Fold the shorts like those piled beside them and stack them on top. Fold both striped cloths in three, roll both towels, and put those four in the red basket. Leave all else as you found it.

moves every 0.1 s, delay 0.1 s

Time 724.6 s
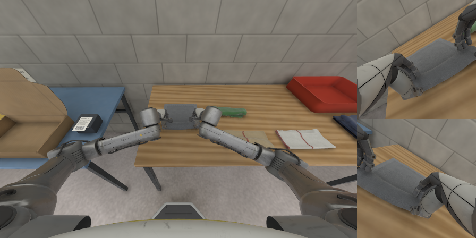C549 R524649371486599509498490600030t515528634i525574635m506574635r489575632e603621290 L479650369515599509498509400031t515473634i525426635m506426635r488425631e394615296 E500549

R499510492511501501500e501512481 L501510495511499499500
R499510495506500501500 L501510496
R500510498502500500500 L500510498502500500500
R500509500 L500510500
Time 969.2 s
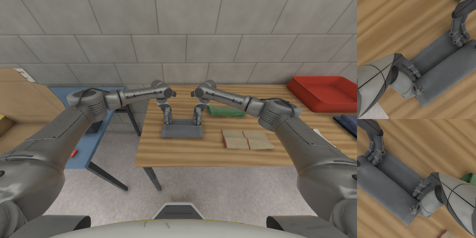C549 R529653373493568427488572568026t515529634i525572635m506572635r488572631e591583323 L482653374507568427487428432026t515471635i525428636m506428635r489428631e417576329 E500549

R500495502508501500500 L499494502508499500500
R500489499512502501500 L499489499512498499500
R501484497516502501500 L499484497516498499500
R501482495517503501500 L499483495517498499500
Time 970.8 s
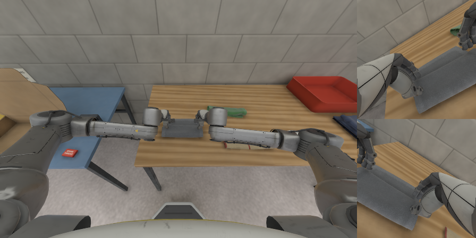C549 R529647364486599506498494600026t515530634i525572635m506572635r488573631e618596300 L482647365514599506497506400026t515470634i525428636m506428636r489428631e389586313 E500549

R500502491513502501500e501518484 L500503490513498500500
R500502495
hold
hold
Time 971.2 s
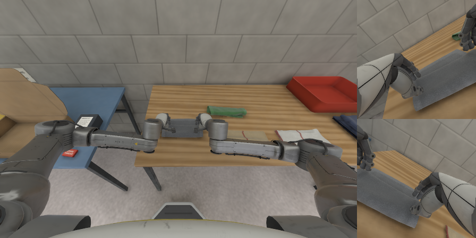C549 R529648362485597520500479598026t515530634i525572635m506572635r488573631e619603294 L482648363515597520499521402026t515470634i525428636m506428636r489428631e388594309 E500549

hold
hold
R499501494t500498500i500502501m500502500r500502500 L500501494t500502500i500499500m500499500r500498500
R498504490t499494500i500506501m500506500r500506500 L501503489t499505500i500495500m500495500r500495500
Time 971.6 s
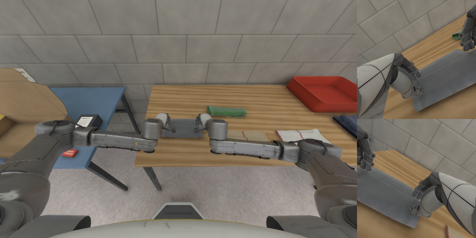C549 R529648362485597520500480598026t515530634i525572635m506572635r488573631e619603293 L482648363514597520499520402026t515470634i525428636m506428636r489428631e389594308 E500549

R498505487501500500500t499491500i500509500m500509500r500509500 L501505486501500500500t499508500i500492500m500492500r500492500
R499505487 L501506487t499508500i500492500m500492500r500492500e500505497
R500505487m500504500 L500506487
R500506489t500498500 L500505488
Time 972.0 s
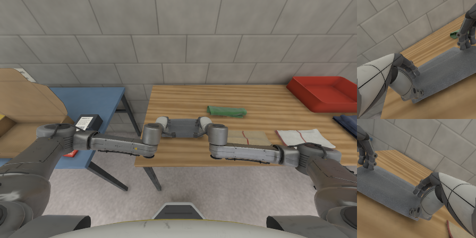C549 R529650357485597521500479598043t514521634i525581635m507581636r488581631e620605291 L483651358514597521499521402043t514478634i525420636m506420636r489419631e388597307 E500549

R500508492 L500508492
R500510496 L500510496
R500511499 L500511499
R500511500e498503499 L500510499
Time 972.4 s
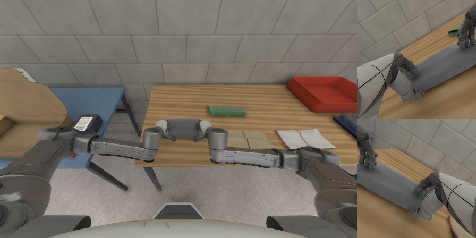C549 R529654355485597521500479598045t514520634i525581635m507581636r488582631e620608288 L483654355514597521499521402045t514480634i525419636m506419636r489418631e388599305 E500549

R500508499e498501500 L499508499
R500505499e498501501 L499505499
R500503499 L500504499
R500503499 L500504499
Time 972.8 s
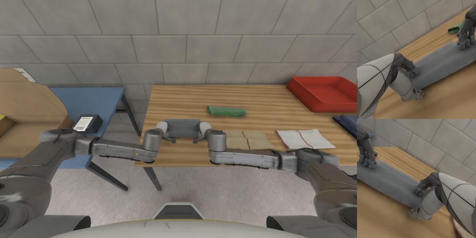C549 R529657355485597521500479598045t514520634i525581635m507581635r488582631e619609288 L483657356514597521499521402045t514480634i525419636m506419636r489418631e389601304 E500549

hold
hold
hold
R500500500501500500500t501504500i500497500m500496500r500497500 L500501500501500500500t501495500i500504500m500504500r500503500
R500500501t501505500i500496500m500495500r500495500 L500501501t501493500i500506500m500506500r500504500
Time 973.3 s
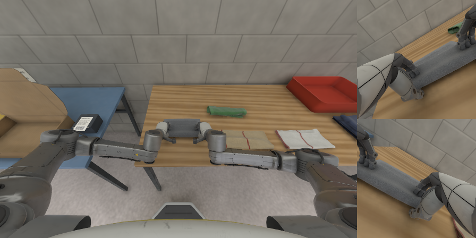C549 R529658355485597521500478598045t514520634i525581635m507581635r488582631e619609288 L483658356514597521499522402045t514480634i525419636m506418636r489418631e389602304 E500549

R500500502502501500500t501505500i500496500m500495500r500495500 L500501502501499500500r500504500
R500500502502501500500t501504500i500496500m500495500r500495500 L500500502502499500500t501496500i500506500m500506500r500504500
R500500501502500500500t501504500i500496500m500495500r500495500 L499500501t501496500i500506500m500506500r500504500
R500500501502500500500i500496500m500495500r500495500 L499501501502500499500i500506500m500506500r500504500
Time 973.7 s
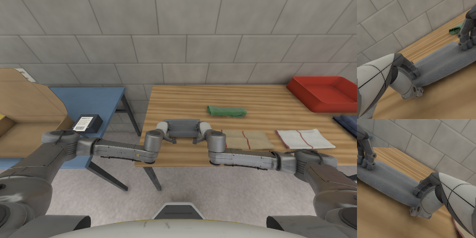C549 R529658356486596524500476597034t515526634i525576635m507576635r488576631e619610287 L483658357514596524500525403032t515473634i525425636m506424636r489423631e389602304 E500549

R500500502t501504500i500496500m500495500r500495500 L500501501t501496500i500507499m500506499r500504500e500499501
R500500502502501500500t501504500i500496500m500495500r500495500 L500501501502500500500t501496500i499507499m500506499r500504500
R500500502i500496500m500495500r500495500 L499500501i499507500m500506500r500504500
R500500501502500500500t501504500i500496500m500495500r500495500 L499500501501499500500t501496500m500505500r500504500
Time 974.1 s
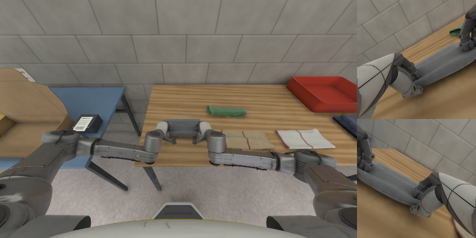C549 R529658357486595527501473596024t515530634i525571635m507571635r488570632e618611287 L483658358514595527500527404022t515469634i525432635m506429635r489427631e390602304 E500549

R500500501502500500500i500496500m500494500r500494500 L499500501502499500500t501496500i500506500m500506500r500504500
R500500501502501500500t501504500i500496500m500494500r500494500 L500501501t501495500i500507499m500507499r500504500
R499500501502501500500t501504500i500495500m499494499r500494500 L500501502502500500500t501495500i500508499m500507499r500504500
R499500501t501504500i500495500m499494499r500494499 Lt501494500i500507499m500507499r500505500
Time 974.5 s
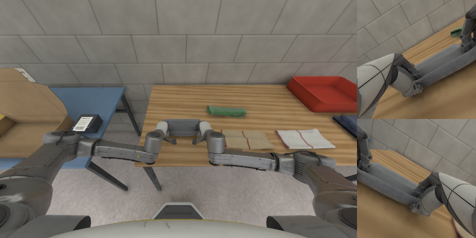C549 R529657358486594530501470595016t516534634i525567635m507566636r488564632e618611286 L483658359514595529501529404015t516467635i525438636m507434636r489432631e390603304 E500549

R500501501501500500500t501505500i500495500m500494499r500494499 L499501501t500498499i500507499m500501499r500505500
Rt501506500i500495500m500494500r500494500 Li499507499r500505500
Rt501507500i500495500m500494500r500495500 Li499507499r500505500
Rt501503499i500494500m500499499r500494500 Lt501496499r500506500
